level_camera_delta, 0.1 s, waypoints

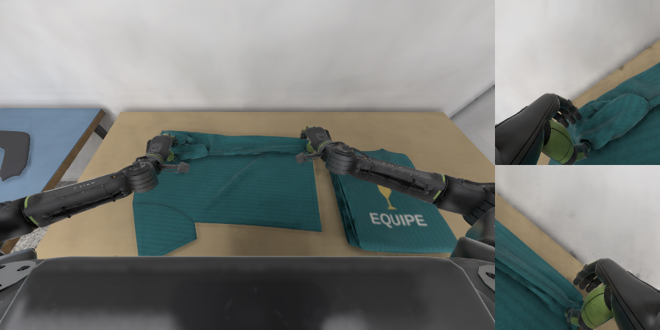R 231 515 431, -2 91 41, -8 -41 91, 40, tips 15 20 124, 21 75 125, 4 75 125, -12 75 122, -28 77 109. L -281 506 390, -5 88 47, 9 47 -88, 40, tips 15 -19 124, 21 -75 126, 4 -75 126, -12 -75 122, -27 -77 110. Base. Head 0 57. Camera 547, 0 84 54, 100 0 0

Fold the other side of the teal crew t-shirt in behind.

R500497499500500500503t500498500i500500500m500500500r500500500l500500500 L500496500500500500501t500500500i500500500m500500500r500500500l500500500 B500500499 E496500
